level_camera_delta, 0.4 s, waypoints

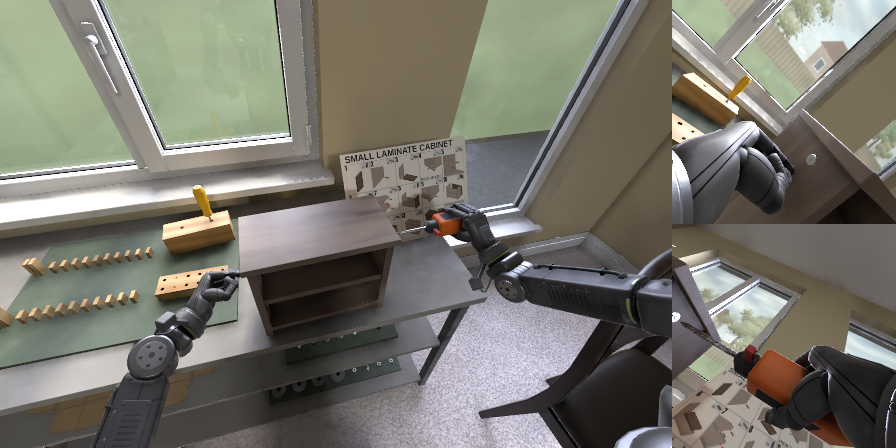R 261 450 517, -54 33 77, -13 -94 31, 24, tips 11 16 105, 17 60 107, 3 46 101, -11 45 97, -24 59 92. L -193 475 367, 89 0 46, 46 0 -89, 0, tips 18 -37 68, 14 -40 105, 5 -36 62, -8 -34 56, -19 -32 50. Base. Head -14 42. Camera 1406, 0 67 74, 100 0 0

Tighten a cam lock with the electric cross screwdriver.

R501499500500500500485t498522497i500485497m502489493r502490495l502498500 L500500500t500500500i500500500m500500500r500500500l500500500 B500500500 E500500
